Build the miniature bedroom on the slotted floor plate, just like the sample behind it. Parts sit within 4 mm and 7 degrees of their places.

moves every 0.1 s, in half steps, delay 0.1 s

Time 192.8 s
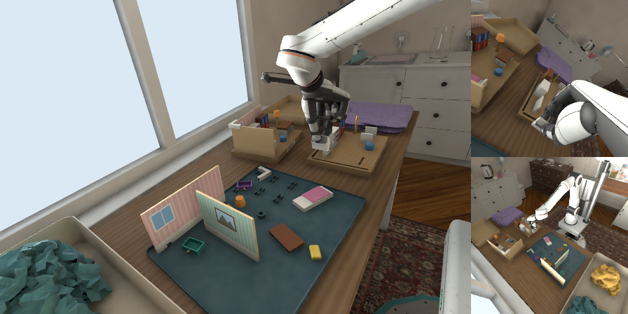C528 R556583431502600496573501568001t521556677i533579678m509578678r486560580l469560572e607488341

R548508504496556496500
R548512506496556498500
R548516506496558498500
R548518504496556498500
R548522504496556498500
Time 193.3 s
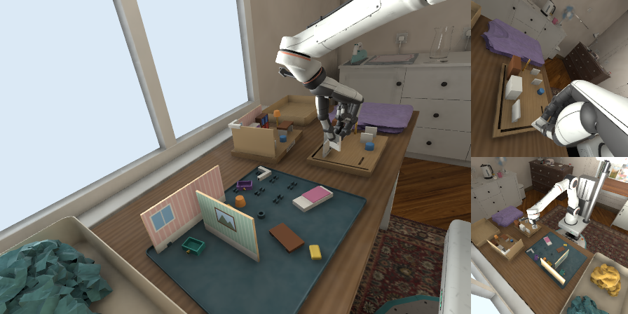C528 R569584432501600494598501522001t521556677i533579678m509578678r486560580l469560572e603491350

R550528504496558498500
R550532504498556500500
R550534504498556500500
R552534504498554500500
R552534504498548500500
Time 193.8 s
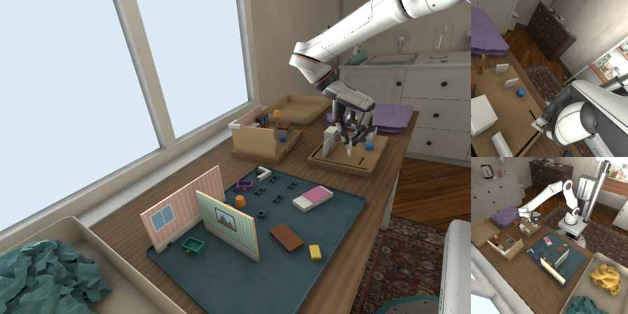C528 R582591434497600492595500468001t521556677i533579678m509578678r486560580l469560572e602496361

R544530503498538500500
R536524501498530500500
R522514501498518500500
Rt500512496m500493496r500501499
hold
